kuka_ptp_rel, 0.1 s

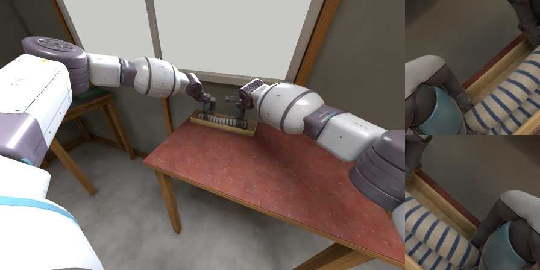R joints 119 -4 -89 55 61 -58 43, 918 293 888, 3 1 -100, 91 42 3, 15, tips 21 31 154, 23 76 156, 9 56 79. L joints -35 121 51 86 82 -37 33, 874 471 885, 3 0 -100, -100 1 -3, 15, tips 21 -31 154, 23 -78 155, 9 -56 79. Torso joints 348. Base. Camera 232 52 1312, 65 47 -60, 59 -81 0

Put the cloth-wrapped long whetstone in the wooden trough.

R: PTP_REL {A1 -0.14, A2 -0.11, A3 0.00, A4 -0.27, A5 -0.05, A6 0.14, A7 -0.13}
R: GRIP(0.1)
L: PTP_REL {A1 -0.15, A2 0.10, A3 -0.04, A4 -0.16, A5 0.03, A6 0.17, A7 -0.01}
L: GRIP(0.5)
